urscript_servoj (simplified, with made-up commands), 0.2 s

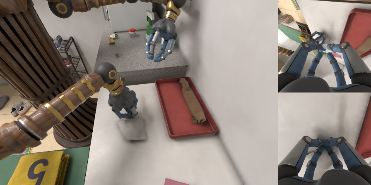R joints 45 78 -97 119 64 -82 102, 638 -110 846, 23 8 -97, 88 -45 17, 4, tips 0 -13 175, 8 -1 172, 1 11 174, -9 0 173. L joints 47 91 -86 89 130 -77 -68, 698 112 1059, -20 -64 -74, 22 71 -67, 29, tips 0 24 179, 24 0 179, 0 -24 179, -24 0 179. Torso joints 252. Base. Camera 834 -444 1419, -26 62 -74, 94 33 -5
right: servoj([0.7819, 1.3658, -1.6873, 2.0712, 1.1252, -1.4287, 1.7717])
right: rq_move(250)
right: set_thumb([0.000, -0.013, 0.175])
right: set_index([0.008, -0.001, 0.172])
right: set_middle([0.001, 0.011, 0.174])
right: set_ring([-0.009, 0.000, 0.173])
left: servoj([0.8182, 1.5904, -1.4976, 1.5564, 2.2608, -1.3370, -1.1928])
left: rq_move(217)
left: set_thumb([0.000, 0.024, 0.179])
left: set_index([0.024, 0.000, 0.179])
left: set_middle([0.000, -0.024, 0.179])
left: set_ring([-0.024, 0.000, 0.179])
set_torso([0.252])
set_base([0.000, 0.000, 0.0000])

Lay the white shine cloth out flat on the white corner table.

right: servoj([0.7803, 1.3798, -1.6867, 2.0734, 1.1372, -1.4241, 1.7764])
right: rq_move(255)
right: set_thumb([0.000, -0.001, 0.168])
right: set_index([-0.006, 0.000, 0.163])
right: set_middle([0.000, -0.007, 0.162])
right: set_ring([0.007, 0.000, 0.163])
left: servoj([0.8183, 1.5892, -1.4987, 1.5567, 2.2597, -1.3361, -1.1934])
left: set_thumb([0.000, 0.025, 0.179])
left: set_index([0.025, 0.000, 0.179])
left: set_middle([0.000, -0.025, 0.179])
set_torso([0.253])
set_base([0.000, 0.000, 0.0003])
